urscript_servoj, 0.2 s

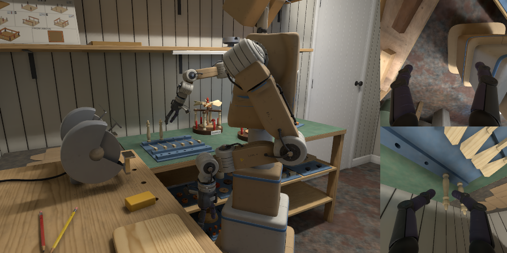R joints 80 34 -89 76 -60 -27 39, 573 -291 925, 49 -3 -87, 8 100 1, 33, tips 0 -25 146, 0 25 147. L joints -34 -7 0 115 31 -79 56, 130 290 705, 0 0 -100, 0 -100 0, 126, tips 0 75 146, 0 -74 147. Torso joints 556. Base. Camera -129 1028 1263, 38 -89 -24, -92 -39 -1
servoj([1.3982, 0.5920, -1.5558, 1.3272, -1.0449, -0.4778, 0.6810]) # right
rq_move(188) # right
set_thumb([0.000, -0.025, 0.146]) # right
set_index([0.000, 0.025, 0.147]) # right
servoj([-0.5949, -0.1212, -0.0025, 2.0066, 0.5394, -1.3701, 0.9730]) # left
rq_move(0) # left
set_thumb([0.000, 0.075, 0.146]) # left
set_index([0.000, -0.074, 0.147]) # left
set_torso([0.556])
set_base([0.000, 0.000, 0.0000])

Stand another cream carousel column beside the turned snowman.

servoj([1.3547, 0.5335, -1.5789, 1.2104, -0.9577, -0.4701, 0.6098]) # right
servoj([-0.5954, -0.1229, -0.0012, 2.0066, 0.5383, -1.3693, 0.9719]) # left
set_base([0.000, 0.000, 0.0002])
